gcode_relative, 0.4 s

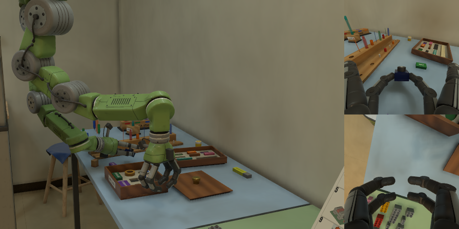R 344 -469 91, 0 -1 -100, 92 39 0, 23, tips 18 -19 130, 18 20 130, -18 19 130, -18 -19 130. L 397 41 67, 88 38 -30, 40 -92 2, 126, tips 18 99 132, 18 -100 132, -18 -22 149, -18 23 150. Base. Camera -69 -1535 572, 38 90 -21, 92 -39 1

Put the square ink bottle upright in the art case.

T1 G91 G1 X0.3 Y-0.4 Z-0.3
T2 G91 G1 X1.9 Y6.3 Z-9.6 A1.5 B-3.1 C0.8 S126.1
